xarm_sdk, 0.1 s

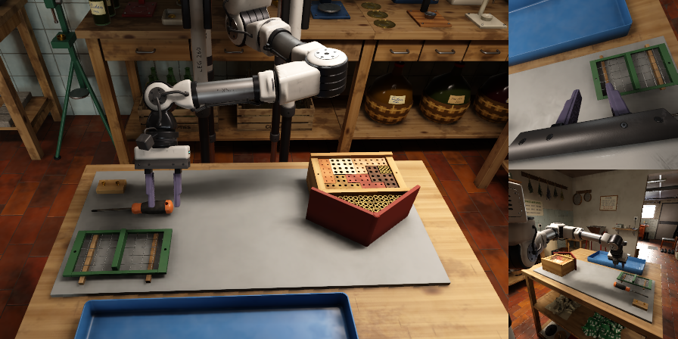R 745 -198 132, 60 0 -80, -1 -100 0, 44. Base. Camera 1328 -45 754, -74 5 -67, 5 100 2
arm.set_servo_cartesian([744.6, -197.9, 132.0, -180.0, -36.7, -0.3])
arm.set_gripper_position(343)
base.move(0.0, 0.0, 0.0)

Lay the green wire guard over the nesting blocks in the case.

arm.set_servo_cartesian([755.6, -254.7, 130.4, -179.7, -41.3, -1.0])
